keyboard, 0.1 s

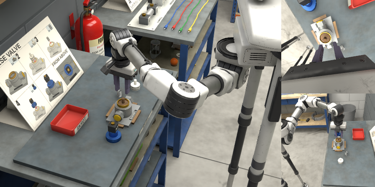R -69 979 1265, 0 100 0, -89 0 46, 32. Base. Camera 1997, 0 62 78, 100 0 0

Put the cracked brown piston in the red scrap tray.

> f8 s2
